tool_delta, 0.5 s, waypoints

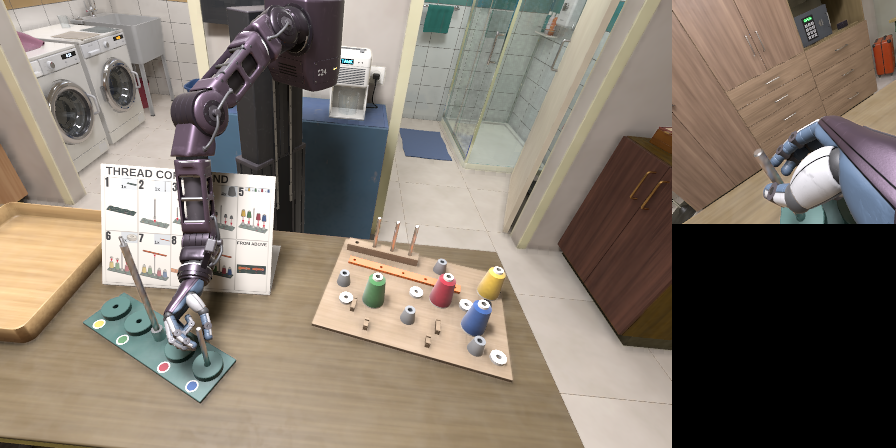R -206 568 370, 62 43 -65, -73 3 -68, 16, tips 13 25 105, 21 53 106, 5 53 105, -9 35 49, -18 34 45. Base. Camera 1516, 5 61 79, 100 -7 0

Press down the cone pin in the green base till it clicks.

R537499482500500500514t500493500i499507499m500507500r500498505l500499503 B500500500
